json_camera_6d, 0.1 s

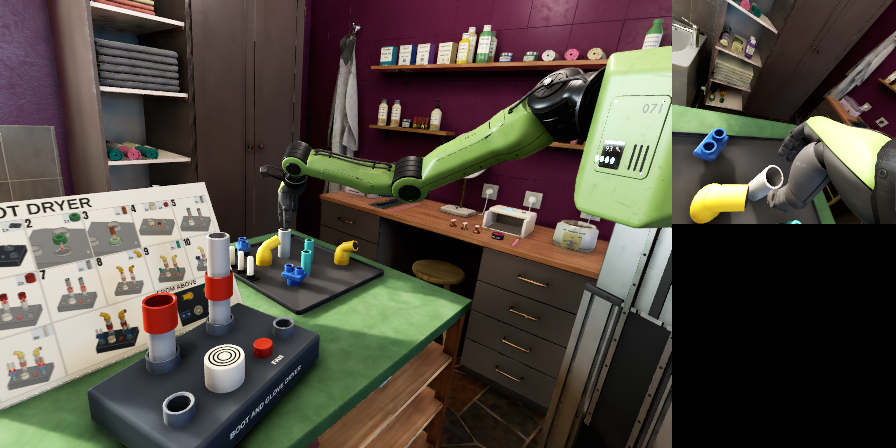R -148 -10 1061, -8 95 30, -21 -31 93, 49, tips 15 14 125, 24 79 125, 7 79 126, -10 40 66. Base. Camera 431, 7 -95 -30
{"arm": {"position": [-0.148, -0.010, 1.061], "rotation": [-0.974, -0.007, -0.227, -0.214, -0.306, 0.928], "gripper": 0.049, "thumb": [0.015, 0.014, 0.125], "index": [0.024, 0.079, 0.125], "middle": [0.007, 0.079, 0.126], "ring": [-0.010, 0.040, 0.066]}, "base": [0.000, 0.000, 0.000]}

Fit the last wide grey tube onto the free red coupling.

{"arm": {"position": [-0.148, -0.006, 1.063], "rotation": [-0.973, -0.005, -0.231, -0.218, -0.306, 0.927], "gripper": 0.050, "thumb": [0.015, 0.014, 0.124], "index": [0.023, 0.079, 0.125], "middle": [0.006, 0.079, 0.126], "ring": [-0.010, 0.040, 0.065]}, "base": [0.000, 0.000, 0.000]}
